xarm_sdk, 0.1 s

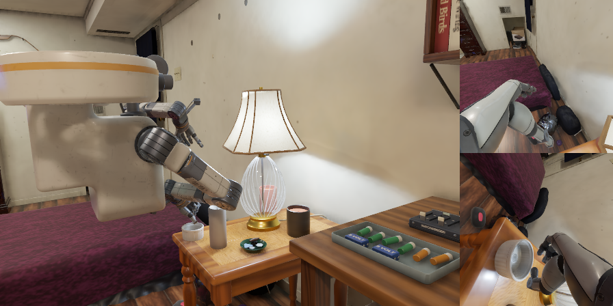R 289 140 617, 53 -16 -83, 30 95 0, 16, tips 17 25 107, 17 69 108, 6 43 74, -10 40 66, -21 39 59. L 372 300 914, 56 2 -83, 3 -100 -1, 96, tips 15 12 123, 21 -106 124, 4 -106 125, -13 -107 122, -28 -104 102. Camera -191 -1001 1086, 49 86 -15, 87 -50 -3
right.set_servo_cartesian([288.9, 140.1, 617.3, 179.7, 34.0, 162.3])
right.set_gripper_position(142)
right.move_thumb(16.8, 25.1, 106.5)
right.move_index(16.9, 68.9, 108.3)
right.move_middle(6.0, 43.4, 73.9)
right.move_ring(-9.9, 40.4, 65.8)
right.move_little(-20.9, 38.5, 58.6)
left.set_servo_cartesian([371.6, 300.2, 913.8, -179.5, -33.8, 1.2])
left.set_gripper_position(850)
left.move_thumb(15.0, 12.0, 123.1)
left.move_index(21.1, -105.7, 124.2)
left.move_middle(4.0, -106.2, 125.3)
left.move_ring(-12.6, -106.9, 121.5)
left.move_little(-28.2, -104.4, 102.2)

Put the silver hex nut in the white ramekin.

right.set_servo_cartesian([298.1, 124.9, 637.3, 179.8, 34.0, 162.3])
right.set_gripper_position(147)
right.move_thumb(16.9, 25.1, 106.5)
right.move_index(16.7, 68.8, 108.2)
right.move_middle(6.0, 43.5, 73.7)
right.move_ring(-9.9, 39.8, 65.0)
right.move_little(-20.5, 38.6, 58.6)
